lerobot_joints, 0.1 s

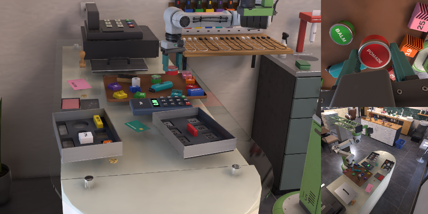R joints 118 77 -99 130 74 -92 85, 539 -359 1074, 0 -1 -100, -95 -32 0, 55. Torso joints 585. Base. Camera 951 1457 1660, -18 -90 -38, -98 19 3
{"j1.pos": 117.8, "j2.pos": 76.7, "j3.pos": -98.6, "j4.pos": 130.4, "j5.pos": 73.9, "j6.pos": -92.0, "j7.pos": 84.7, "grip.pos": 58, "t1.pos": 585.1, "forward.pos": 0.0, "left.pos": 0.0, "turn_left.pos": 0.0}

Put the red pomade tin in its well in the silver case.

{"j1.pos": 109.8, "j2.pos": 78.4, "j3.pos": -96.7, "j4.pos": 133.3, "j5.pos": 77.0, "j6.pos": -93.2, "j7.pos": 80.2, "grip.pos": 52, "t1.pos": 586.4, "forward.pos": 0.0, "left.pos": 0.0, "turn_left.pos": 0.0}
